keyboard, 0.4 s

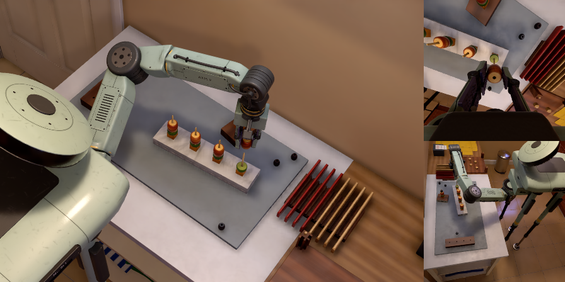R 179 1451 1001, 0 100 0, 98 0 -19, 29. Base. Camera 1649, 5 82 56, 100 -6 0

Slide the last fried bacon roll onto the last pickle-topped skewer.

> a1 f25 s5 x3
